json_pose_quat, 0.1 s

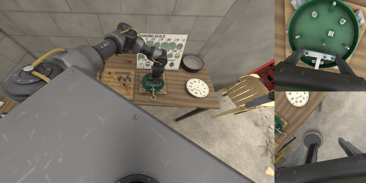R 422 -301 408, 0 0 -100, 0 -100 0, 110. L 526 156 39, 0 0 -100, 52 -86 0, 95. Base. Head 34 63. Camera 103 36 724, 37 26 -89, 56 -83 0
{"right": {"position": [0.422, -0.301, 0.408], "rotation": [0.000, 1.000, 0.000, 0.000], "gripper": 0.110}, "left": {"position": [0.526, 0.156, 0.039], "rotation": [0.001, -0.963, -0.268, -0.002], "gripper": 0.095}, "base": [0.000, 0.000, 0.000], "head": [0.599, 1.101]}

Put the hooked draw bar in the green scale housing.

{"right": {"rotation": [0.000, 1.000, 0.000, 0.001]}, "left": {"position": [0.527, 0.156, 0.033], "rotation": [0.001, -0.963, -0.268, -0.001], "gripper": 0.085}, "head": [0.598, 1.100]}
